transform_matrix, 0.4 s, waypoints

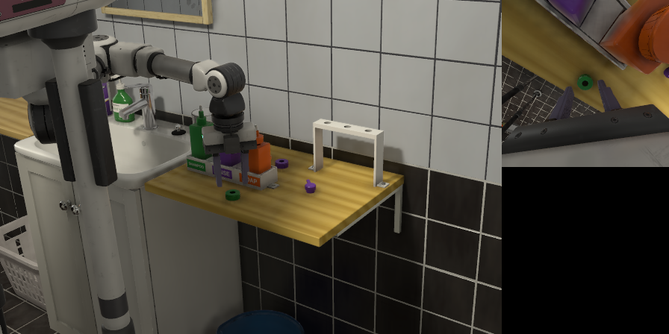R 515 -199 764, 1 1 -100, 58 -81 0, 46. Base. Camera -685 -855 1363, 82 42 -39, 43 -90 -5
matrix: 0.811 0.585 0.006 0.515 0.585 -0.811 0.007 -0.199 0.009 -0.002 -1.000 0.764; gripper: 0.046
base: 0.000 0.000 0.000

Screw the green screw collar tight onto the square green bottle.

matrix: 0.812 0.583 0.006 0.514 0.583 -0.812 0.007 -0.199 0.009 -0.002 -1.000 0.743
